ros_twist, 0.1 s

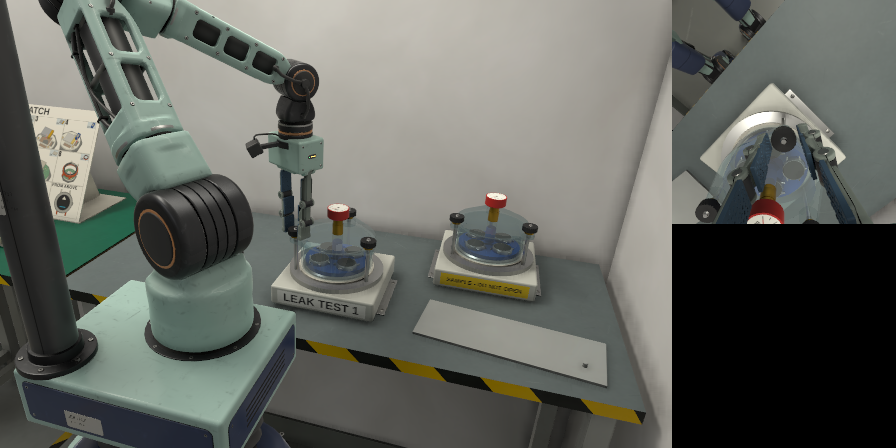R 407 12 1005, 0 0 -100, 51 86 0, 37. Base. Camera -475 -323 1437, 87 25 -41, 29 -96 3

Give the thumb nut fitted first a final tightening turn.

twist: {linear: {x: 0.009, y: -0.004, z: 0.094}, angular: {x: 0.00, y: 0.00, z: 0.13}}
gripper: {position: 0.037}
cmd_vel: {linear: {x: 0.000, y: 0.000}, angular: {z: 0.00}}
